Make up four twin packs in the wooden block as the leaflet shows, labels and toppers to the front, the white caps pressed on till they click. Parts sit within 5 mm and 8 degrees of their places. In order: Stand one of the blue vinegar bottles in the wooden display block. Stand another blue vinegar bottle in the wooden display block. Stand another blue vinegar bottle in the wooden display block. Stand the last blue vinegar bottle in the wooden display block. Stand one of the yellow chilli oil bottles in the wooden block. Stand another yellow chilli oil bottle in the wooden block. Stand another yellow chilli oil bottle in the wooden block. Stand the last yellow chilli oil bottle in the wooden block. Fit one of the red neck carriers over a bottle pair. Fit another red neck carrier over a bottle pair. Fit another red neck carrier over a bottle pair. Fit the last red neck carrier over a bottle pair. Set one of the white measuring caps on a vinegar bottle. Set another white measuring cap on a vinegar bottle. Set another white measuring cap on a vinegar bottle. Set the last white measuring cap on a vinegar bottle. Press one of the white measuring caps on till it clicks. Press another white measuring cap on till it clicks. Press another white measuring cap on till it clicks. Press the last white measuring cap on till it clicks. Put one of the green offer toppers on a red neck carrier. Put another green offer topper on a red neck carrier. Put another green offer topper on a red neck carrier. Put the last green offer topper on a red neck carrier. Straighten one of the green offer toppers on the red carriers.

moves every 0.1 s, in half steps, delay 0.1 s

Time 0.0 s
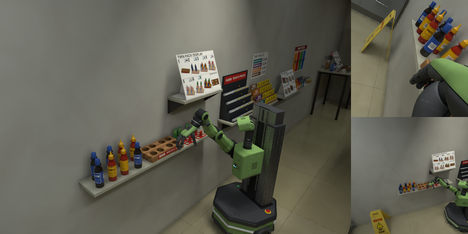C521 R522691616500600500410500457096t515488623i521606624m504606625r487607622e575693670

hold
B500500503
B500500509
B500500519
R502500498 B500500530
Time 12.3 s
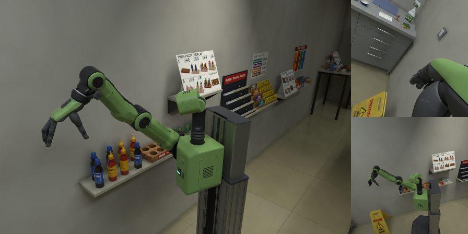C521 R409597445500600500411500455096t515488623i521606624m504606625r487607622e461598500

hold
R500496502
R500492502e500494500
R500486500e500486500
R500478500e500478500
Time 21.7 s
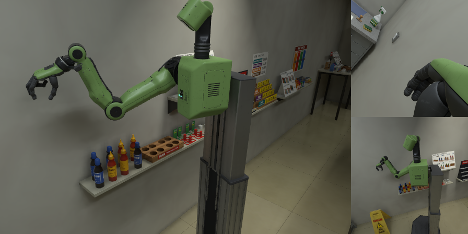C521 R368578499471595505415476453042t515518624i524575626m506575625r490540566e431597526

R520594555509506507500
R520594555509506505500
R522594555509506505500
R524594555509504505500
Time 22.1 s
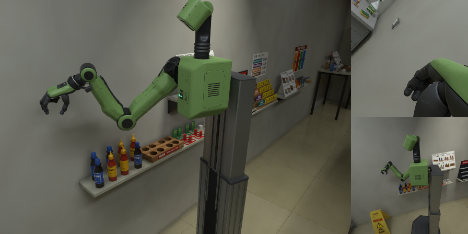C521 R372598511467593512414475456042t515518624i524575626m506575625r490540566e441615539

R526594555511502505500
R526594555512502503500
R526592555512500503500
R528592556514498502500
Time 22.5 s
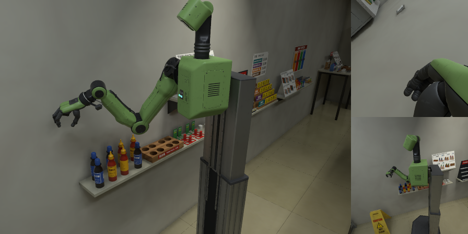C521 R377617523463591521414475456042t515518624i524575626m506575625r490540566e454628556

R528592554514498502500
R528592554512496501500
R530592554512494499500
R532592556512494497500
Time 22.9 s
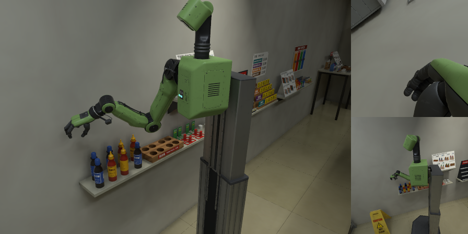C521 R383637534461588528415478451042t515518624i524575626m506575625r490540566e469633573

R532592556512492497500
R530592554510490497500
R530586550508492497500
R529578546506492497500
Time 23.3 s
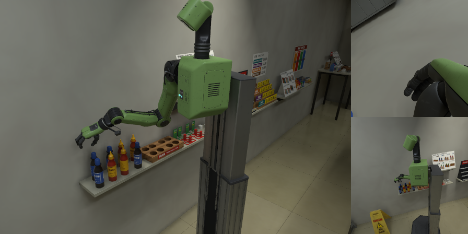C521 R389656546461586533418484445042t515518624i524575626m506575625r490540566e482632588

R522562537506492497500
R515544526
R509522513502498498500
hold
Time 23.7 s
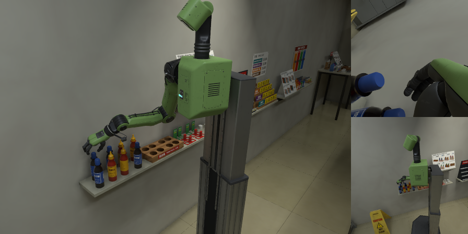C521 R393667553461586534420488441042t515518624i524575626m506575625r490540566e488629596

hold
hold
hold
R497516506t500505500i500495500m500496500
R492530513
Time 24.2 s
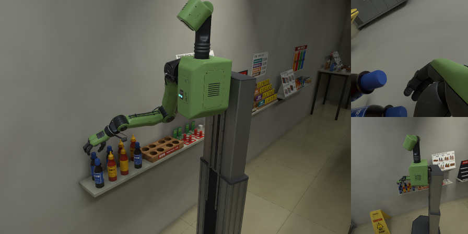C521 R393668554461586534420488441042t515518624i524575626m506575625r490540566e489629597

R492532513t500505500i500494500m500496500
R495524507498500500500t500504500i500494500m500496500
Rt500504500i500494500m500496500
R500504500t500504500i500494500m500496500
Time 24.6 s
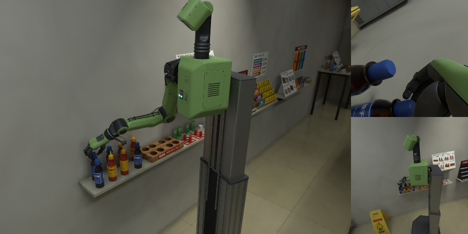C521 R392674556462586534420488441030t515524624i524567626m506570625r490540566e489629597

Rt500504500i500494500m500496500
Rt500504500i500494500m500496500
Rt500499500i500499499m500496500
Rm500496500
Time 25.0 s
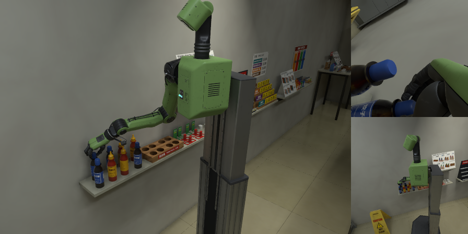C521 R392674556462586534420488441023t515527625i524563626m506565625r490540566e489629596

Rt500505499i499495499m500499500
R500498500t501513497i499492499m500498499r500500498
R502482498500504498500t501515497m500497499r500500497
R504462498500508498500t501513497i499492498m500496498
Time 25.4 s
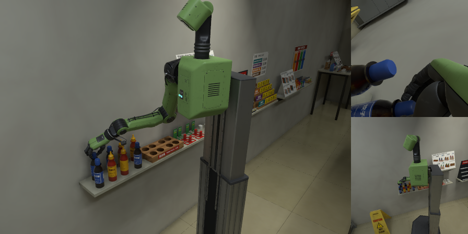C521 R392674556462586534420488441021t515527624i524562626m506564625r490540565e489629596

R510436497498514498500t501514497i498491497m500495498r500500497
R517420496497522496500t501514496i498490496r500500497
R521406496497528496500t502516496i498489497m499494498
R520400498496528498500t502517495m499494497r500500497
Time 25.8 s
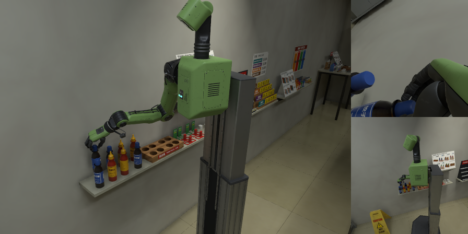C521 R395660556469588537413489451020t515528625i524561626m507564625r490540561e486627599

R520394500498528500500
R522392503500526500500i498489496r500501497
R522392505502524500500m500494498
R519398508504520502500
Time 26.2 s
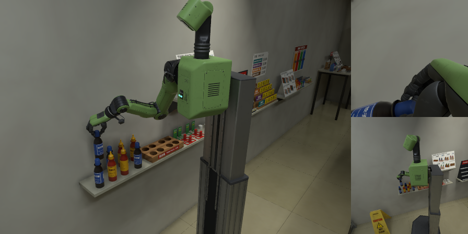C521 R400639556476588541405489469020t515528624i524561626m506564625r490541558e478625598

R513414508503514504500r500501498
R511434507503510504500
R505462505
Rr500502499
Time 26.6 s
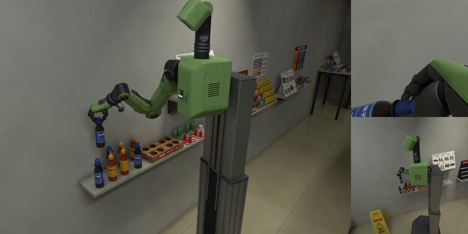C521 R403623557478587545403487478020t515528624i524561626m506564625r490542556e468622596

hold
hold
B499500499
B494500491
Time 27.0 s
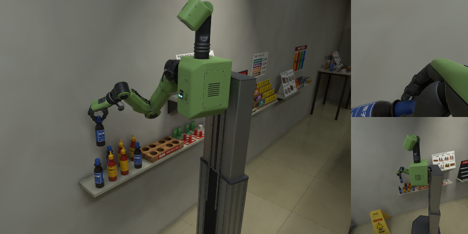C521 R402622558478587545403487479020t515528624i524561626m506564625r490544555e467622595

B486500475
R506498505 B475501456
B467502442
B461502434
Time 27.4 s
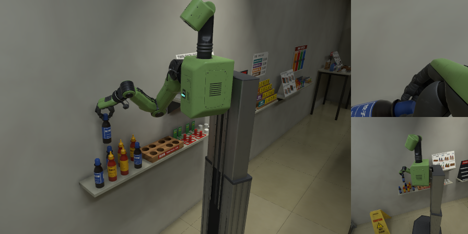C521 R412623572483586547402487487020t515528624i524561626m506564625r490544555e477622602

R510494502500500500500 B460502433
B461502435
R497498494 B467502443
B475501456
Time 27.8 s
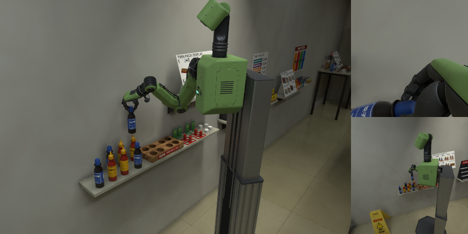C521 R441622602492587549401487506020t515528624i524561626m506564625r490544555e509622618

B485501474
R493500497
hold
hold
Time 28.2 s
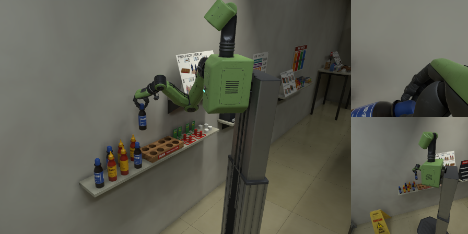C521 R451622610495587550402487513020t515528624i524561626m506564625r490544555e524622623

hold
hold
hold
hold
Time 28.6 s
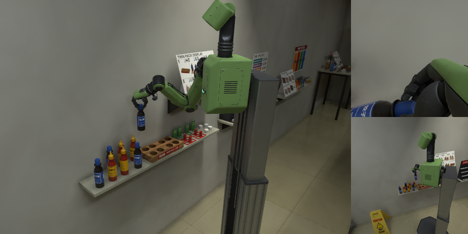C521 R450622610495587550402487512020t515528624i524561626m506564625r490544555e523622623

Ri498488496m500495498
hold
hold
R509520502498502498500
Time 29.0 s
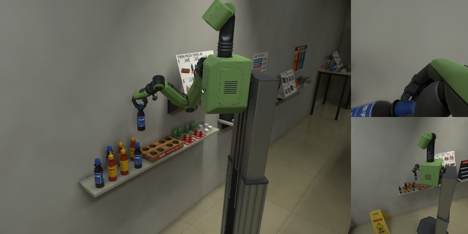C521 R450622610495587550402487512020t515528624i524561626m506564625r490544555e523622623

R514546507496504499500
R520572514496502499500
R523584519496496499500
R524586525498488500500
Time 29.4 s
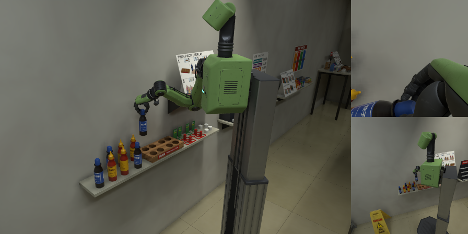C521 R453633612497588548402489514020t515528624i524561626m506564625r490544555e531621626

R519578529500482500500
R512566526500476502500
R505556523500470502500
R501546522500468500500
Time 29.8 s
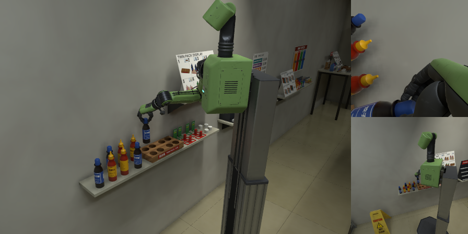C521 R456649618489588547401488500015t515531624i524558625m506564625r490544555e545610637

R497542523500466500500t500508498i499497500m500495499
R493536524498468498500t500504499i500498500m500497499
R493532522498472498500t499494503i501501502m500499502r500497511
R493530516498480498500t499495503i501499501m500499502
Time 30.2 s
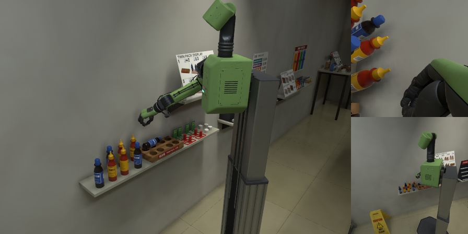C521 R455657623479588543403489477000t516542621i523552624m506557623r490544555e546594647

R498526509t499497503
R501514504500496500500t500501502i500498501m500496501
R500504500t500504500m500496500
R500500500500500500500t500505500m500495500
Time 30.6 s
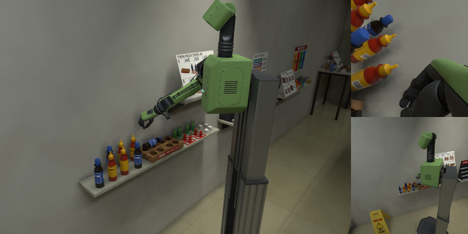C521 R454661625477588541405489470000t515538625i524552626m506555625r490541566e546592648

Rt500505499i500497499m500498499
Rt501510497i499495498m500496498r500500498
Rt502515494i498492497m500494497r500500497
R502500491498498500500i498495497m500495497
